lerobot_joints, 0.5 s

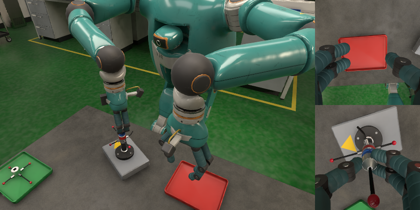R joints 104 23 -83 74 -89 80 -167, 499 55 160, 0 0 -100, 50 86 0, 9, tips 0 -13 145, 12 13 146, -12 13 146. L joints 87 71 -66 87 -89 87 -54, 546 318 216, 1 0 -100, 0 -100 0, 47, tips 0 33 146, 12 -31 147, -12 -31 147. Torso joints 443. Base. Camera 826 458 613, -64 -49 -59, -61 80 -1
{"right_j1.pos": 104.3, "right_j2.pos": 23.4, "right_j3.pos": -83.0, "right_j4.pos": 74.4, "right_j5.pos": -89.5, "right_j6.pos": 80.0, "right_j7.pos": -166.9, "right_grip.pos": 7, "right_thumb_x.pos": 0.0, "right_thumb_y.pos": -13.5, "right_thumb_z.pos": 144.6, "right_index_x.pos": 11.5, "right_index_y.pos": 12.9, "right_index_z.pos": 145.8, "right_middle_x.pos": -11.5, "right_middle_y.pos": 13.0, "right_middle_z.pos": 145.9, "left_j1.pos": 87.3, "left_j2.pos": 70.6, "left_j3.pos": -66.0, "left_j4.pos": 87.1, "left_j5.pos": -89.2, "left_j6.pos": 87.5, "left_j7.pos": -53.8, "left_grip.pos": 38, "left_thumb_x.pos": 0.0, "left_thumb_y.pos": 33.1, "left_thumb_z.pos": 145.9, "left_index_x.pos": 11.5, "left_index_y.pos": -31.3, "left_index_z.pos": 146.7, "left_middle_x.pos": -11.5, "left_middle_y.pos": -31.3, "left_middle_z.pos": 146.7, "t1.pos": 442.7, "forward.pos": 0.0, "left.pos": 0.0, "turn_left.pos": 0.0}

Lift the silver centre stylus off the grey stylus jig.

{"right_j1.pos": 106.2, "right_j2.pos": 25.3, "right_j3.pos": -83.0, "right_j4.pos": 75.7, "right_j5.pos": -87.3, "right_j6.pos": 80.8, "right_j7.pos": -163.9, "right_grip.pos": 0, "right_thumb_x.pos": 0.0, "right_thumb_y.pos": -3.5, "right_thumb_z.pos": 140.6, "right_index_x.pos": 11.5, "right_index_y.pos": 5.9, "right_index_z.pos": 142.8, "right_middle_x.pos": -11.5, "right_middle_y.pos": 6.0, "right_middle_z.pos": 142.9, "left_j1.pos": 87.2, "left_j2.pos": 70.5, "left_j3.pos": -66.0, "left_j4.pos": 87.0, "left_j5.pos": -89.2, "left_j6.pos": 87.4, "left_j7.pos": -53.8, "left_grip.pos": 38, "left_thumb_x.pos": 0.0, "left_thumb_y.pos": 33.3, "left_thumb_z.pos": 145.9, "left_index_x.pos": 11.5, "left_index_y.pos": -32.1, "left_index_z.pos": 146.8, "left_middle_x.pos": -11.5, "left_middle_y.pos": -32.1, "left_middle_z.pos": 146.8, "t1.pos": 443.1, "forward.pos": -0.1, "left.pos": 0.0, "turn_left.pos": 0.0}
